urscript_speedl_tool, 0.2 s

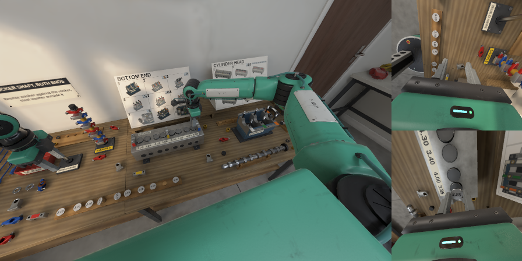R -14 526 518, 0 100 0, -31 0 95, 30. L -524 451 233, 0 100 0, -30 0 95, 45. Base. Camera 1478, 0 76 65, 100 0 0

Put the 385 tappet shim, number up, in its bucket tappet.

speedl(in_tool([-0.004, -0.003, 0.088, 0.00, 0.00, 0.00]), a=5) # right
rq_move(205) # right
speedl(in_tool([0.000, 0.000, 0.000, 0.00, 0.00, 0.00]), a=5) # left
rq_move(151) # left
set_base([0.000, 0.000, 0.00])
